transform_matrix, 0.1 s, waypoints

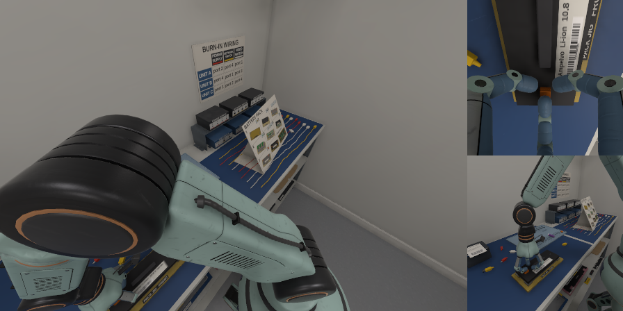R 308 339 47, 1 1 -100, -87 50 -1, 21, tips 0 -18 133, 16 9 133, -16 9 133. Base. Camera 26 147 680, 47 -53 -70, -75 -66 0
matrix: -0.501 -0.865 0.011 0.308 -0.865 0.501 0.005 0.339 -0.010 -0.007 -1.000 0.047; gripper: 0.021; thumb: 0.000 -0.018 0.133; index: 0.016 0.009 0.133; middle: -0.016 0.009 0.133
base: 0.000 0.000 0.000

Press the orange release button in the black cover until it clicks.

matrix: -0.499 -0.866 0.010 0.308 -0.866 0.499 0.005 0.339 -0.009 -0.007 -1.000 0.035
